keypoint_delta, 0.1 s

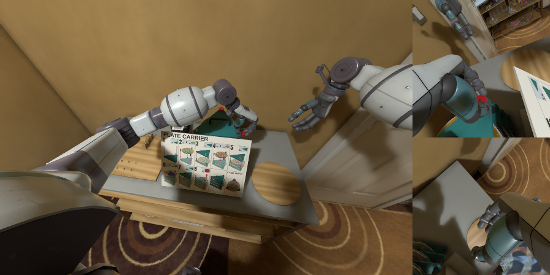R 422 418 507, -71 70 -8, 70 71 4, 44, tips 22 26 153, 30 90 154, 6 90 154. L 191 487 510, 1 100 -1, -99 1 -16, 17, tips 28 -38 152, 31 -74 154, 5 -76 154. Base. Head 22 46. Camera 708, 0 72 70, 100 0 0

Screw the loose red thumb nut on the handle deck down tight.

R500500501503504500497497499t500500500i500500500m500501500 L500500503515500504485500496t488479493i499514495m501508497 B500500500
